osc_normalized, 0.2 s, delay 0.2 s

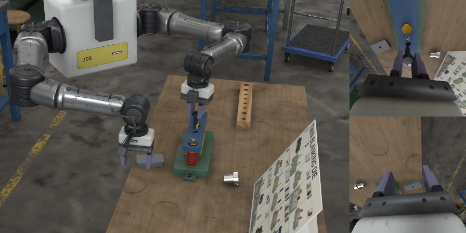R 614 -155 129, 0 0 -100, -66 -75 0, 64. L 536 114 183, -1 0 -100, 84 54 -1, 23. Base. Camera 1745 -788 1003, -72 49 -49, 55 84 3

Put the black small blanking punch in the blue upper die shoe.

[0.000, 0.000, 0.000, 0.000, 0.000, 0.000, -0.36, -0.001, 0.003, -0.049, 0.000, 0.000, 0.000, 1.00, 0.000, 0.000, 0.000]
